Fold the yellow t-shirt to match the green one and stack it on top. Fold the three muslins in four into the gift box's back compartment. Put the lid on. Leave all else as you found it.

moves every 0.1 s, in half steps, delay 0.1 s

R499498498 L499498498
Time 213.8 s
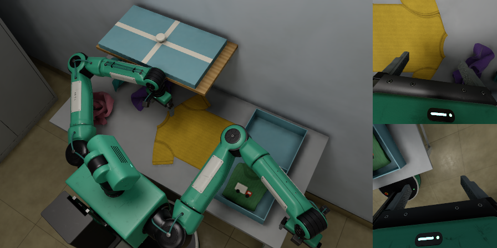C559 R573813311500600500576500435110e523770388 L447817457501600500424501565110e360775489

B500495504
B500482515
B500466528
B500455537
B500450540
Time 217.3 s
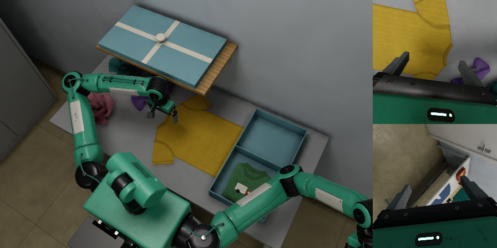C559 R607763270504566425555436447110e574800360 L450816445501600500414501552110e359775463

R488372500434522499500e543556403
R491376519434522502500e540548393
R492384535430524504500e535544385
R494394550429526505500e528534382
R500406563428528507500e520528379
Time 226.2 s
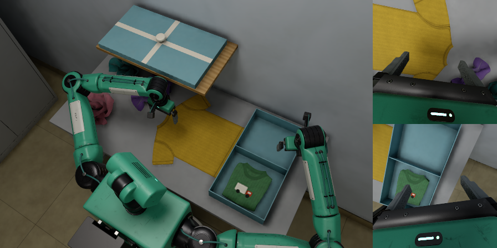C559 R579798393499597525600500504110e589788297 L450817445500600500414500552110e359775463

R456510505480458493500e498482545
R464508502481464495500e498486540
R470506501484470496500e498488536
R477504500488478495500e497490527
R483502498492484498500e498492520
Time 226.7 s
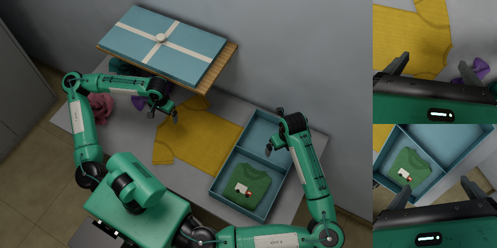C559 R568802394499600505591499541110e589784309 L450817445501600500414501552110e359775463

R489500497495490499500
R495498499497496499500
hold
hold
hold
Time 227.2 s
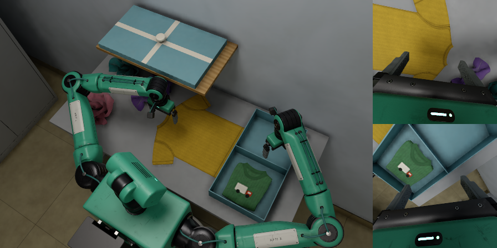C559 R566802394500600500587500549110e589782311 L450817445501600500414501552110e359775463

hold
hold
R501500497
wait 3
L499500498
R499506498e500510504 L499508498e503512501
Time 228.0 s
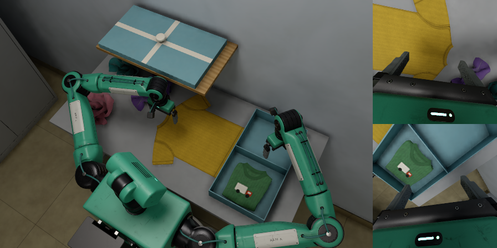C559 R566802394500600500587500548110e589783311 L450817445501600500414501552110e359775463

R499522498e500524504 L499522498e503526501
R500536500e499538503 L497536499e501540502
R498546501e501544502 L497546499e501546502
R497546499e501544502 L497548499e501546502
R498540497e501540502 L499540498e503540501
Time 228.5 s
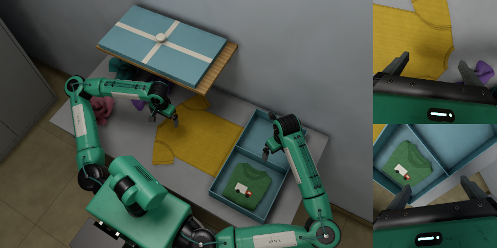C559 R566812394500600500587500549110e589790311 L449826445501600500414500552110e359782464

R498536497e499538503 L499536498e503538501
R499536498e500538504 L499536498e503540501
R498534501e500538504 L499536498e503540501
R497536499e500540504 L499536498e503540501
R499536498e499540503 L497536499e502540499
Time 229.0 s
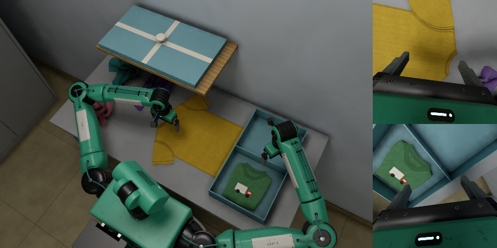C559 R566822394500600500587500549110e589800311 L450837445501600500414501552110e359793464

R499536498e499540503 L497536499e500542500
R497530499e499538505 L499532498e502540499
R497516499e500526507 L499518498e504526500
hold
hold
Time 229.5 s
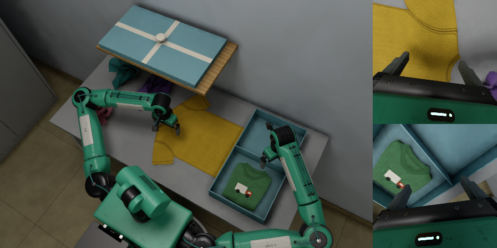C559 R566830394500600500587500549110e589810311 L450844445501600500414501552110e359803463

hold
hold
hold
R490500515500496500496e496486514 L501502502500506500500
R480502533500492500487e493474527 L504508507500512500492
R467504554500488500500e488462547 L508514514500520500500
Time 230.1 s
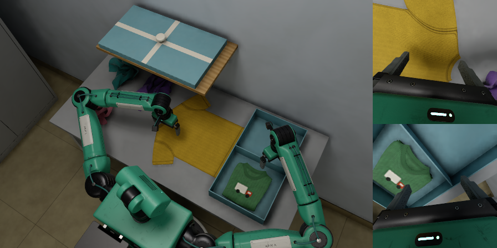C559 R566830395500600500587500549106e588809312 L450844445500600500415500553110e359803464

R461506569500486500491e484468565 L511518519500524500494
R458508575500484500500e483482577 L515518521500528500500
R457508576500484500490e481492578 L518518522500530500494
R457508574502482499500e478494578 L519518524500530500500
R459508568502482499491e477498571 L517516525500530500495
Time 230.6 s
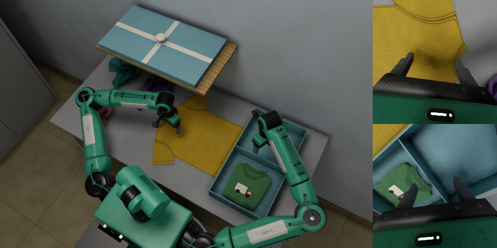C559 R556832414500600499580501561078e584802329 L454849450500600500430500571091e362806465

R465510560501482502500e477500564 L517514525500530500500
R470510555501482502491 L520512526502530499494
R473508546502484499500 L523508528502530499500
R476508537502484499497 L522506529500530500494
R480508533500488500500 L522506529500530500500
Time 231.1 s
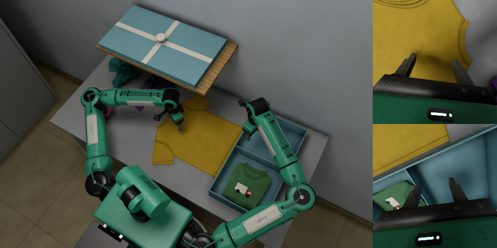C559 R547835430500600499568500573060e578801345 L459853458500600500453500588080e367809467

R484508528500492500497 L523504531500530500495
R485508525502494499500 L524502533500530500500
R486510524503494501497 L525502534502530499494
R485508522 L526502533502530499500e527500503
R487508521500496500497 L527500535500530500495
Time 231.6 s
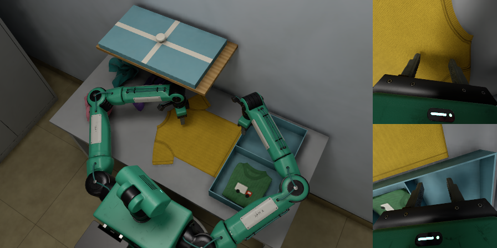C559 R543838438500600500562500579051e574803353 L466855467500600500480500598063e373811468

R486508520500494500500 L527500538500530500500
R488510519500494500496 L528502539500530500495
R488510519500494500500 L528502539501528497500
R488508516500494500497 L530500540501530497494
R489508513502494499500 L531500542500530500500
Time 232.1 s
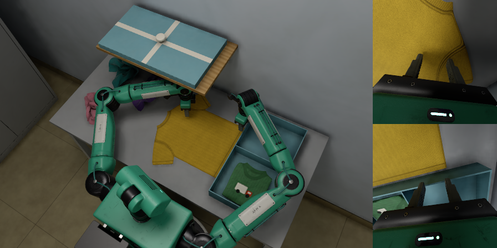C559 R539840444500600499558501582044e571804359 L473855478500600499508501600053e381812468

R493508511502496499497 L531500542500530500495
R494508510500496500500 L531500542502530499500e543500498
R493508508500494500500 L531498545502530499495e546496496
R494510506500494500500e493502508 L531498545502528499500e551498496
R497508502500496500496 L531498542502526499497
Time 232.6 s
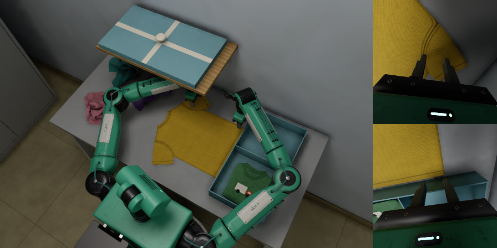C559 R537843448500600500554500584038e569805362 L482856490500600499536501593037e392812468

R498504501500496500500 L525498534502522499500
R499504498 L516498523502516499500
L507498512
hold
L501498497500500500500
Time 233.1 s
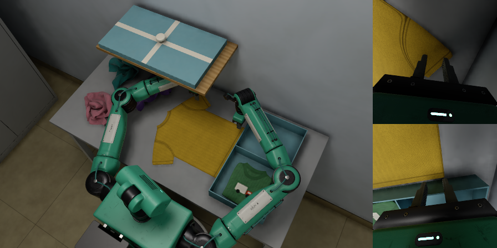C559 R537845449500600499551501586034e569805363 L488856499500600500551500586034e400812467

hold
hold
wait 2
L498496497
hold
hold
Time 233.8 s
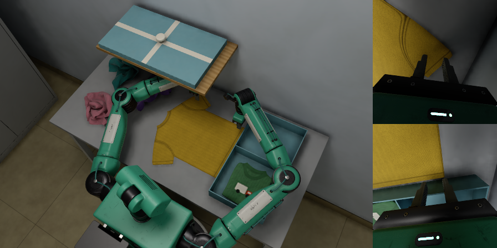C559 R537845448500600499551501586034e569805363 L488856498500600500551500586034e401812467

hold
R499514498 L501498502
R499528498 L506500506
R501534497 L508504507
R502532496502498499500 L505506504
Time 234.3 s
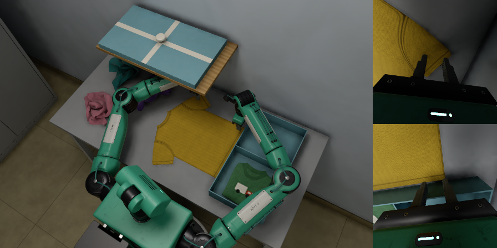C559 R537849449500600499551501586034e569807363 L489856499500600500551500586034e402813467

R501534497 L502508503
R499534498 L501510502
R499532498 L500514500
R499530498 L499514498
R499518498 L499508498
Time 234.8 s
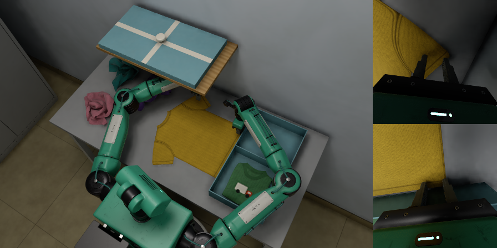C559 R537859448500600500551500586034e571812362 L490859500500600500551500586034e403814467

L499502498
hold
R499498498
hold
R499502498 L499500498
R499504498 L499502498
R499504498 L499504498
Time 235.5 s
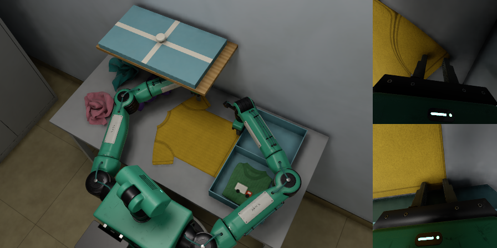C559 R537861448500600500551500586034e571814362 L490860500500600500551500586034e403815467

R499504498 L499506498
R499506498 L499506498
R499506498 L499506498
L499506498
L499506498501500502500
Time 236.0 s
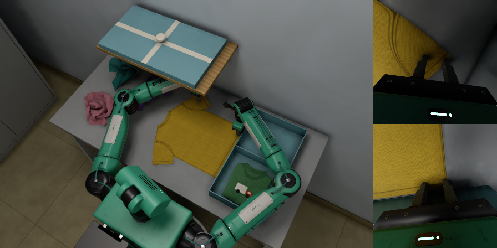C559 R537861448500600500551500586034e571814362 L490862500500600500551500586034e403816467

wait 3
R499504498
hold
hold
R499504498500500500494 L498506497500500500494
R498506497
R497504495500500500494 L497506495498500501495
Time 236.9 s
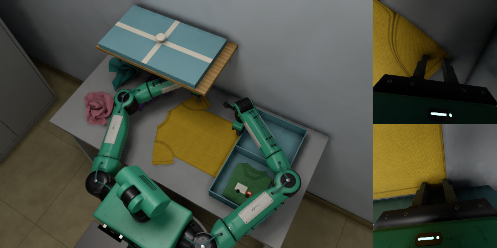C559 R537861448500600500551500586028e571814362 L490862500500600501551499586028e403816467

R497504495 L497506495
R497506495500500500496 L495506496500500500495
L494506494
R497504495500500500495 L495506496498500501494
R496504493 L497506495
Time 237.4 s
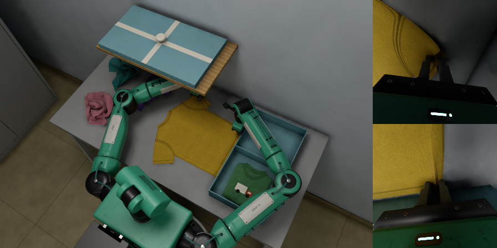C559 R537861447500600500551500586018e572814362 L489862499501600501551499586019e401816467

R497506495500500500496 L497506495500500500496
R497506495 L496506493
R497506495500500500497 L497506495499500503497
R497504495 L497506495
R497506495 L497506495
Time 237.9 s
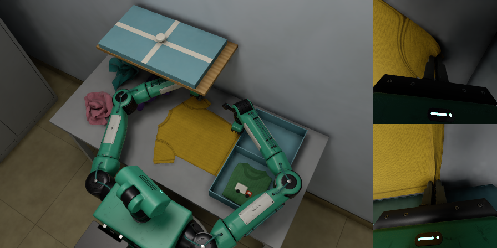C559 R536861446500600500551499586006e572814361 L489862498500600500551500586005e401816467

R496506493 L496506493
hold
L498506497500500500490
hold
hold
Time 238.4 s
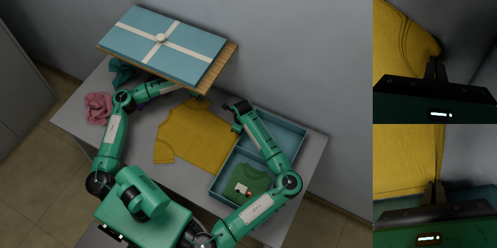C559 R536861446500600501551499586005e572814360 L488862498500600501551500586004e400816467

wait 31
R498500497 L498498497
R497494495500502500500 L495488496502502499500
R496486493502502496500 L495476491503502498500
R496480493504502495500 L493466488505500497500
R495478491504502495500 L492464486505500497500
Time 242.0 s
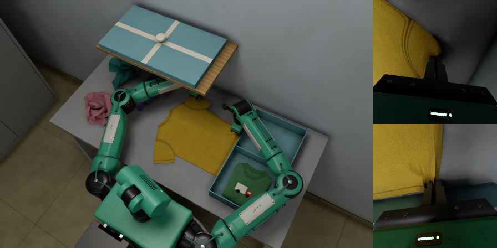C559 R536860445502600502552498586005e573814360 L488859497501600502552498586003e399815467

R495480491504502495500 L491468484505500497500
R496482493503502494500 L488474479507500496500
R496484493505504493500 L484474477510500494500
R496486493507504492500 L483476475510500494500
R496486493507502492500 L483478471510500494500
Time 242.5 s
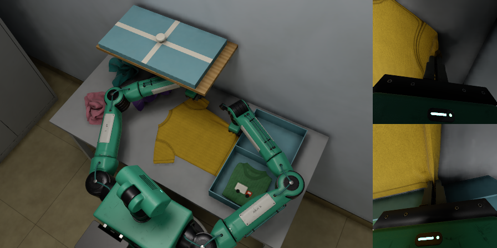C559 R535855444508600506554491584005e573811359 L485851492505599509551489585003e392812468

R496488493507502492500 L484482468510500494500e468490500
R496492493507502492500 L481486467509500492500e468490500
R495494491507502492500 L481492467510500494500
R496496493506504490500 L482496469510500494500
R496498493507504492500 L483498471510500494500
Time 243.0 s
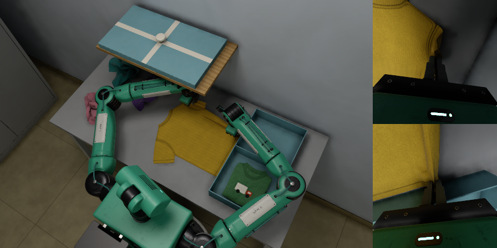C559 R534853442516598511554482582005e573808357 L480848484511597519550478584003e383809468

R495498491507504492500 L482498469512500493500
R497496490508504490500 L481498467512500493500
R495496491508502490500 L481498467512502493500
R495498491507502492500 L482500469512502493500
R496498493507504492500 L482500469512500493500
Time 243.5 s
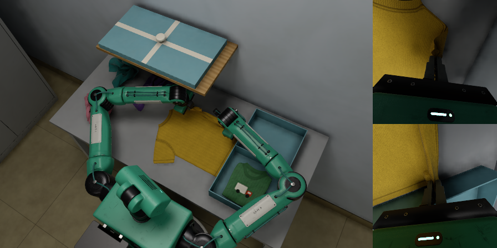C559 R533853440525595517555471579005e574806356 L475848475518594530549465580003e374810468

R498498492508504490500 L482500469510498494500
R495500491508502490500 L482502469510500494500
R495502491508502490500e497490499 L482506469512500493500
R495504491507504492500e497492502 L482510469512500493500e482504497
R496504493507502492500 L483514471510500494500e480502498
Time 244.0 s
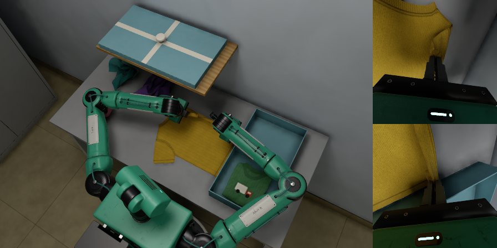C559 R532853438534591523554461575005e574805355 L470849467524589540546453576003e368811467

R496506493508502490500 L484514472510500494500
R498508492508502490500 L484516472510500494500
R498508492507502492500 L484516472510500494500
R497510495507504492500 L484518472510500494500
R497510495507504492500 L485520474510500494500
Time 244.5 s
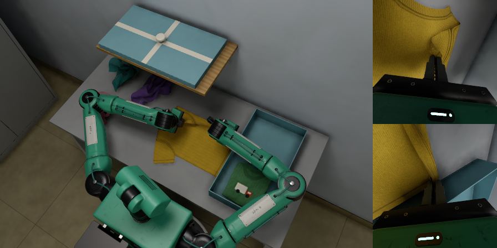C559 R531855437542586528552452570005e573804356 L466853460529583548543444571003e363812466

R497510495508502493500 L486520476509500495500
R498510497508502493500 L489518477509500495500
R500508496506502494500 L492516482508500498500
R501506497504502495500 L493512488506500499500
L496506493
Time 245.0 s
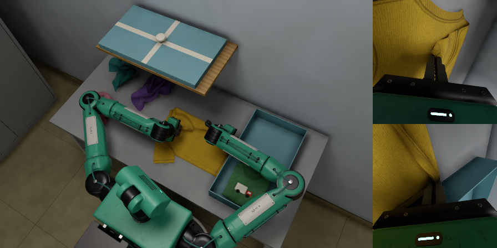C559 R530858436548582533551444566005e573805357 L463859455532577555540437566003e362815466

R499500498
hold
hold
R499498498
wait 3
R499494498500500500503 L501494497499500498510
R499492498500500500509 L501490497499500498511
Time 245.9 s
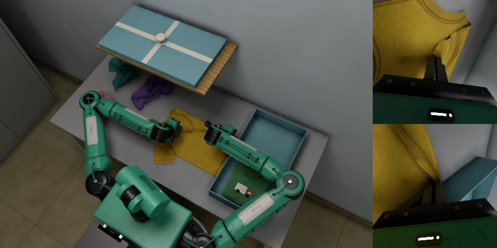C559 R530858436548581533550444566006e573805357 L462859454533577555540436566003e362816467

R499490498502500499500 L499490498
R501492497502500499505 L499492498502500499505
R501492497 L500492496
R498494497500500500505 L499492494500500500505
R497494495 L497494495
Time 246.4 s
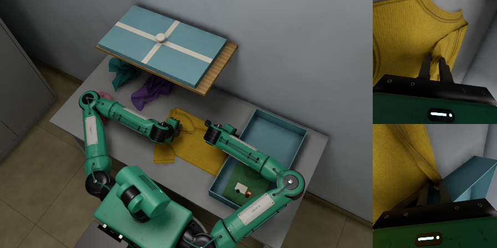C559 R530856436549581533550443565024e573804357 L462857454533577555539436566024e361815466

R496494493 L497494495
hold
hold
hold
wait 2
R495498491 L495498491
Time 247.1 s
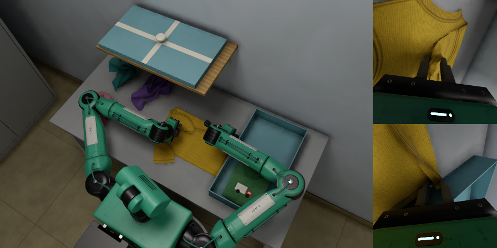C559 R530856436549581533550443565024e573804357 L462857453533577555539436566024e361815466

R490496483500500500503 L490496483500498500503
R485494474500500500503 L485492474
R483492471498500501500 L482490469
R482488469494498506500 L482488469493500504500e501486497
R482486469489496513500 L483486471485500511500e499478498
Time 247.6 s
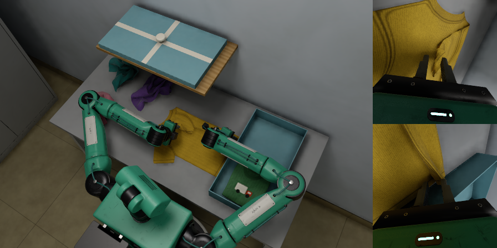C559 R527855431548581533550444566027e573804356 L459855449533577555539436566027e361814466

R483486471486496515500 L487484473480500514500
R483486471484496516503 L487484473478500513503
R483486471484494516500e507492484 L485486474479500512500
R481488467487494517500e507496484 L484488472481500511500
R479490464488496516500 L484490472483500510500
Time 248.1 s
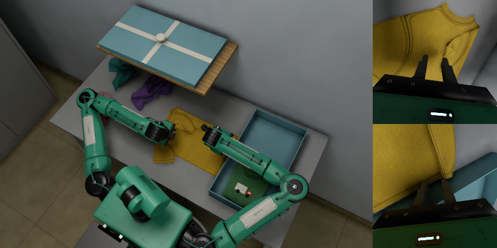C559 R522852423535591524554460574030e575802352 L455852442524588541545453576030e361809466

R478492462488494516500 L482492473483500510500
R478492462487494514500 L482494473481500511500
R477492460487494514500 L481494472481500511500
R476494459487496514500 L480494474483500510500
R477494460487496514503 L481496476484500509503
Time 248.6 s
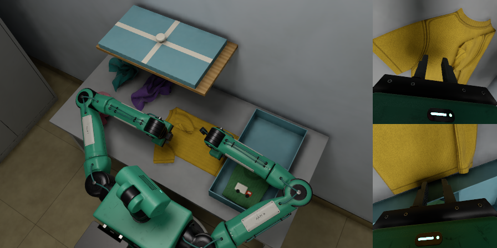C559 R516850414521597515554476580030e577803348 L450850435515596525549471582030e361808465

R481496467490496511500 L486498480488500507500
R488498475493496508500 L489498485491500505500
R494498485
hold
hold
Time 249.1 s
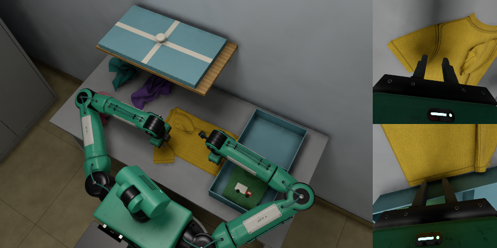C559 R512849406511599508553487584033e579805346 L447850430509598515550482585033e360808465

hold
hold
L507500508497500502496
L513500518495500503491
L518500531493500504500
L524500541491500505494
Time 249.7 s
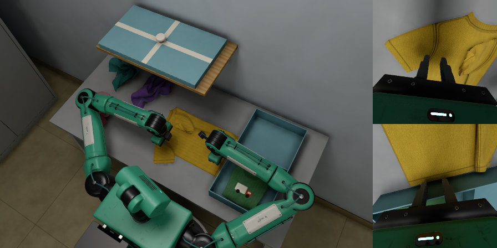C559 R512849406512599508553487584033e579805346 L448850433508599513551485585024e361809465

L529500546490500506500
L532502546491500508495e526502505
L530502547492500507500
L531500549491500505496
L530502552493500504500
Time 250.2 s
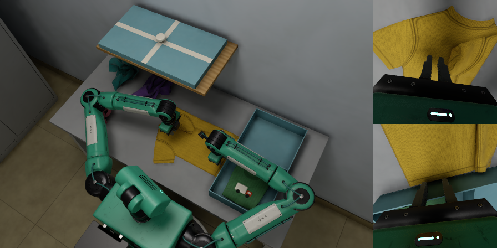C559 R512849406512599508553487584033e579805346 L456851445502600504551495586013e366810467

L531506554495500503500
L535508556
L533510557500500500492
L524518541e520504502
L513526522e513508502
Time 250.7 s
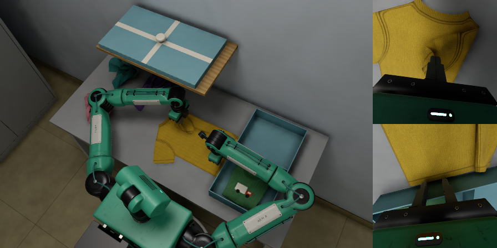C559 R512849406512599508553487584033e579805346 L465853460499600499551501586000e374813468

L505528509
L503528501
L499518498
hold
hold
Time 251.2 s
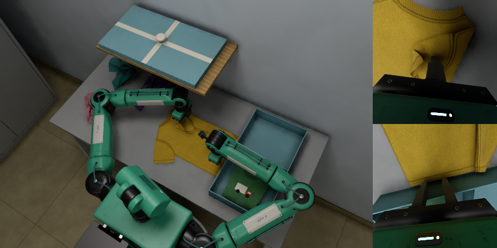C559 R512849406512599508553487584033e579805346 L467860464499600500551501586000e375816468

hold
L496498493
L493500488501500497500
L489500481
L486498476
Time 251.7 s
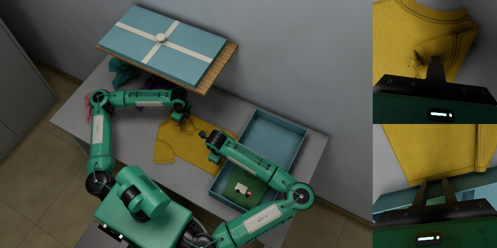C559 R512849406512599508553487584033e579805346 L466860462500600500551500586000e374816468

L485498474
L484498472
L484498472
L483496471
L483496471
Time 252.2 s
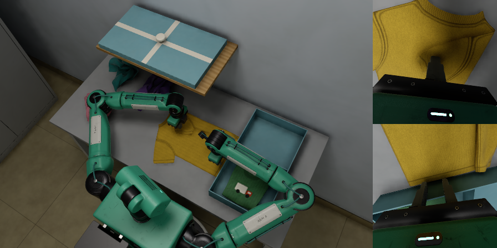C559 R512849406512599508553487584033e579805346 L462860455501600500551500586000e370816468

L484498472
L484498472e492494498
L483496471
L483496471
L484496472
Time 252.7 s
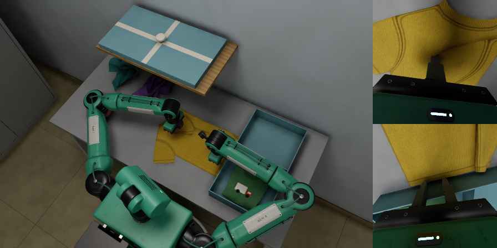C559 R512849406512599508553487584033e579805346 L458860448501600500551500586000e367815467

L485494474
L485490474
L485486474
L485484474
L488482475
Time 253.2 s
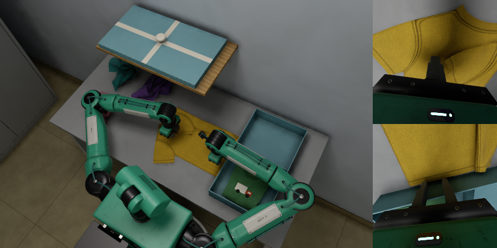C559 R512849406512599508553487584033e579805346 L453857441500600500551500586000e365815467

L488480479
L491482484
L493486488
hold
L498496497
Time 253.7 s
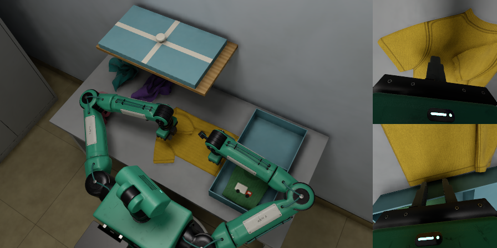C559 R512849406512599508553487584033e579805346 L451853437501600500551500586000e364812467

hold
hold
R496500493498500501500 L491498484500500500510
R492500486498500504497 L482500469
R488500479497498506500 L471500454e488492495
R487502473497498506500 L466500446501500502507
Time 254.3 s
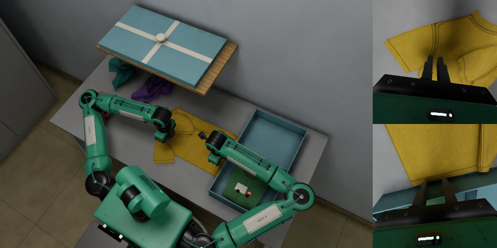C559 R511849404510599507553489584030e579805346 L448854433500600500551500586010e363812466

R487506473495498507500 L465500444
R486510476495498507500e505506493 L466502446500500500508
R487514478495498507500 L470504453
R488516479495498507500 L474506460500500500503
R490522483495498507500 L480512465
